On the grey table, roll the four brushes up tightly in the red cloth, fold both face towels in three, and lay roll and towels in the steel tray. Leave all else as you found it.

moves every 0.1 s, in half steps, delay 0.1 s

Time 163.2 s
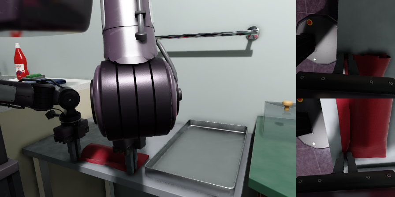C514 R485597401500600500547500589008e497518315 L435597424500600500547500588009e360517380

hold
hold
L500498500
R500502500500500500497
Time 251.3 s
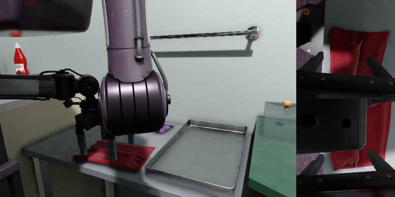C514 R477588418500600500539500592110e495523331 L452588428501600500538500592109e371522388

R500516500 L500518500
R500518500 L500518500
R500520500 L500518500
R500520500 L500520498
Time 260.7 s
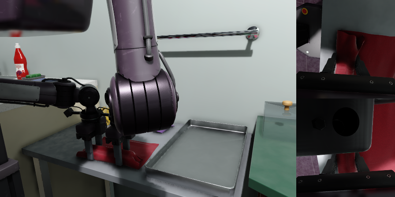C514 R477597417500600500538500592042e498523332 L451597427500600500538500593042e371522390

R496502493500500500490 L496502493498500500490
L496502493
hold
hold
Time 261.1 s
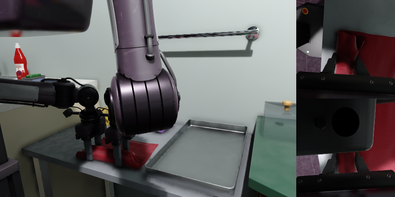C514 R477597416500600500538500593041e499523331 L451597427500600500538500593041e370522390

hold
R499502496
hold
hold
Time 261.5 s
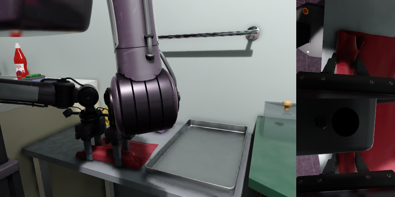C514 R476597416500600500538500593041e499523331 L451597426500600500538500593041e370522390

hold
hold
hold
hold
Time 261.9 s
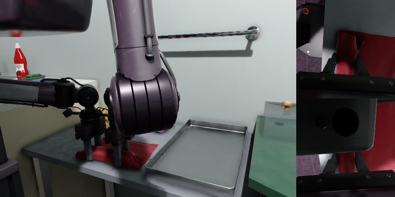C514 R476597415500600500538500593041e499523331 L451597426500600500538500593040e370522390

hold
hold
hold
hold
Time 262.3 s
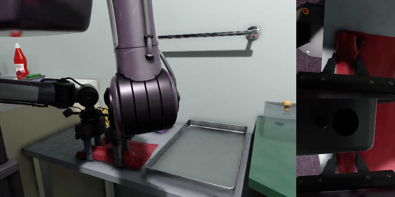C514 R476597416500600500538500593041e499523331 L451596426500600500538500593040e370522390

hold
hold
hold
hold
hold
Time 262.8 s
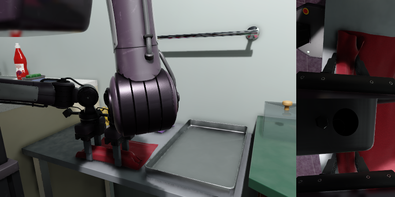C514 R476597415500600500538500593041e498523331 L451596426500600500538500593040e370522390

hold
hold
hold
hold
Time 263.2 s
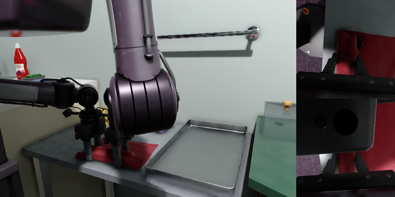C514 R476597415500600500538500593041e498523331 L451596426500600500538500593040e370522390

hold
hold
hold
L497504495500500500504
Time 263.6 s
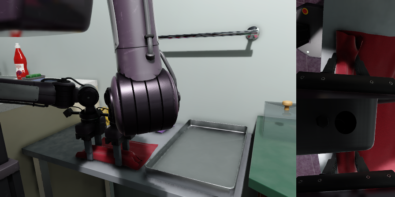C514 R477597416500600500538500592041e499523331 L451596427500600500538500592040e370522390

hold
hold
hold
hold
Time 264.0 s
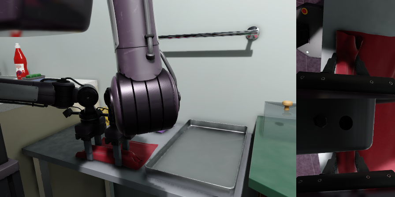C514 R477597416500600500538500593041e499523331 L451596427501600501538499592040e370522391

hold
R500500498500500500500 L500500498500500500500
hold
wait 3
R500500498500500500510 L500500498500500500510
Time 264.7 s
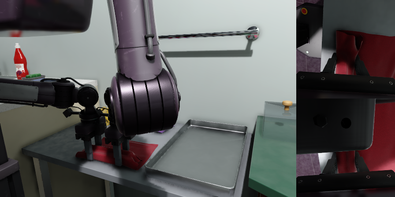C514 R477597416500600500538500592040e499523331 L451596427501600501538499592040e370522391

hold
hold
hold
L500498498500500500490
R498498500500500500491
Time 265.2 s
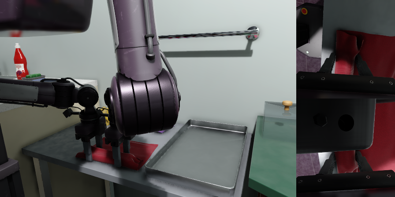C514 R477597416500600500538500592050e499523330 L451597427501600501538499592050e370522391

R498498500500500500492
L498500500
R500500498
L500500498
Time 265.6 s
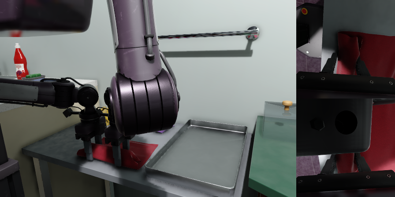C514 R476597416500600500538500592046e499523331 L451596427501600501538499592043e370522391

hold
hold
hold
L500500498500500500503
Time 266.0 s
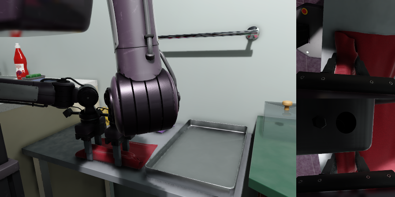C514 R476597416500600500538500592042e499523331 L451596427501600501538499592040e370522391

hold
R500500498494500501500 L498500498495498503500
R500500498487500505500 L497500497487498507500
R500500500483500506500 L499500496481500508497
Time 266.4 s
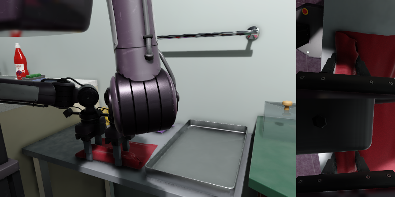C514 R477597416499600499538502592043e497523331 L451597427499600499538501593043e371522390

R500498500483500506500 L500500498481500508500
R500496500483500506500 L500498500483500508500
R500496500483502508500 L498498500483500508496
R500496500483500508500 L498498500483500506500
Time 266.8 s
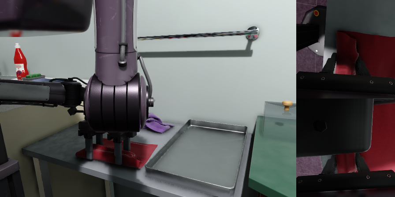C514 R477596416495599486538515591042e488525337 L451596426494599486537516591040e382524384

R500498500483500506500 L498500498483500508504
R500500500488500503500 L498500498487500507500
hold
hold
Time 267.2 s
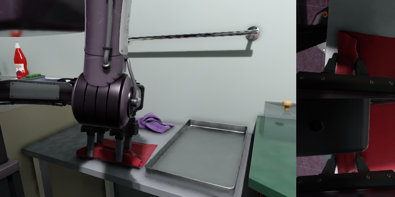C514 R477596416490596475537527589042e482525343 L451596427489596474536528589039e390524383

hold
R500502498
hold
hold
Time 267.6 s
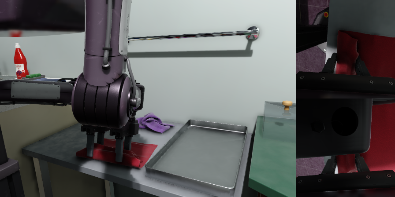C514 R477596416490596474537527589042e482525343 L451595427489596474536528589043e391524383

hold
R500502500502500500513 L498506500502500500512
R500502502504500499500 L498506502506500499500
R500502502506500499500 L499506504505500497500
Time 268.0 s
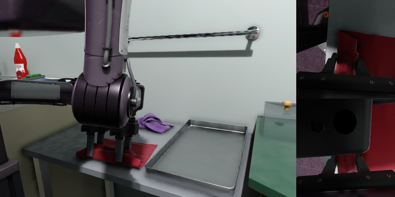C514 R477596416490596475537527589042e482525343 L451595427489596474536528589043e390524383

R500502502506500499500 L499508506505500497500
R503502503505500497500 L499508506506500499500
R503504503505500497500 L501508506506498499500
hold
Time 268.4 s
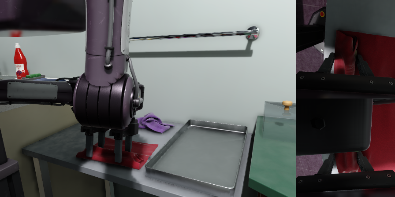C514 R477596417491597479537523590055e483525342 L451596428491597479537523590054e388524384

L498506500502500500500
hold
hold
R499502496502500500519 L495506495502500500519
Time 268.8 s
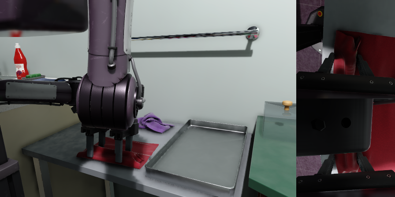C514 R477596418492598480537521590055e484525341 L452596428492598481537520591054e387524384

R499502494506500499500 L494506493504500499500
R498502492507500496500 L494506491504500499500
R498502492507502496520 L494504493506500499520
R499504496515502493500 L495506495513500495500
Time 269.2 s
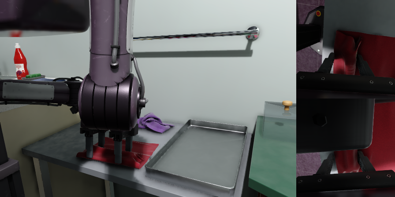C514 R477596417493598484537517591066e486525338 L451596428493598484538518591055e384524384

R500506498523500491500 L498508498523500491500
R500504498525500491500 L498508498525500491500
R500502498525500491500 L500504498524500489500
R500498500526500490500 L500498498526500488500
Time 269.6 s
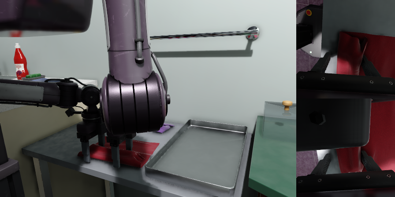C514 R477597417499600498539502592075e497524332 L451597427498600498538502592075e373523390

R500494498525500491500 L500496498525500491500
R500496498515500495500 L498498498515500493500
hold
R500500500500500500500
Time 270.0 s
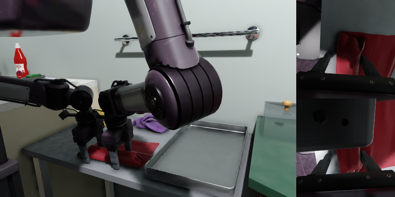C514 R477596416506599514538485591075e514520331 L451596427505599513538486591075e362520402

hold
hold
R498500502502500500486 L500504502502500500487
R499500504 L501504504504500499500
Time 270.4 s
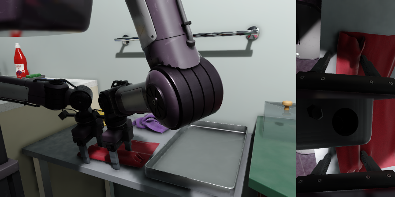C514 R477596416506599514538485591075e513520331 L451596427506599514538485591075e362520402

R501500504504500499500 L503504503
R500500502504498499500 L503504503504500499500
R500500500502498500484
R498500498500500500490 L500504502504500499487
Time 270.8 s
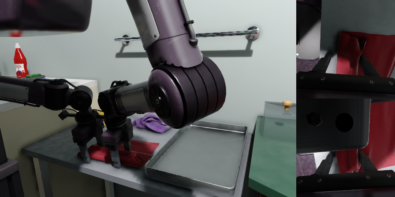C514 R477596417506599516538483591061e515520331 L451596427506599514538484591065e362520403

R497500497498500500500 L500504500502500500500
R497502495496500501496 L497504497498500500495
R497502495493500504500 L497506495494500501500
R499502494491500504497 L497506495491500504497
